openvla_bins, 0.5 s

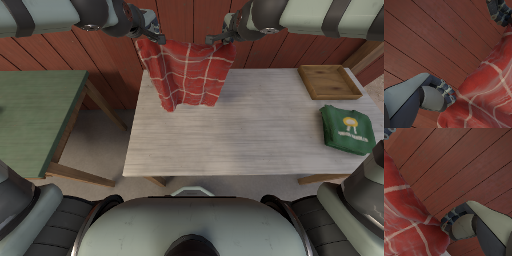R 108 -282 476, -1 15 99, -2 -99 15, 0, tips 14 39 102, 18 48 105, 3 47 104, -10 44 102. L -118 -285 467, 5 14 99, -15 98 -13, 0, tips 13 -37 103, 18 -48 105, 3 -47 104, -10 -43 103. Base. Head 0 62. Camera 1513, 0 -47 -88

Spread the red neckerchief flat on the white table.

128 124 121 128 128 128 0 128 128 128 128 128 128 128 128 128 128 128 128 128 124 121 128 128 128 0 128 128 128 128 128 128 128 128 128 128 128 128 128 128 128 128 128
